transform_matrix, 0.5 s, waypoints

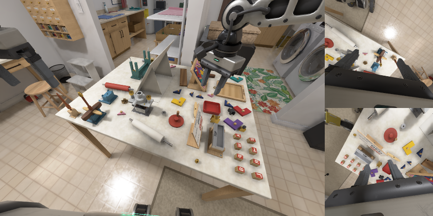R 465 -149 286, -1 0 -100, 80 60 0, 51. L 353 383 361, 0 0 -100, 0 100 0, 110. Base. Head 4 48. Camera 119 6 540, 67 5 -74, 7 -100 0
right matrix: -0.596 0.803 -0.006 0.465 0.803 0.596 0.004 -0.149 0.006 -0.002 -1.000 0.286; gripper: 0.051
left matrix: -1.000 0.000 0.000 0.353 0.000 1.000 -0.001 0.383 0.000 -0.001 -1.000 0.361; gripper: 0.110
base: 0.000 0.000 0.000
head: 0.071 0.837

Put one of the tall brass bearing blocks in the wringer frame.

right matrix: -0.014 1.000 -0.001 0.506 1.000 0.014 -0.003 -0.234 -0.003 -0.001 -1.000 0.177
left matrix: -1.000 0.000 0.000 0.353 0.000 1.000 0.000 0.383 0.000 0.000 -1.000 0.361
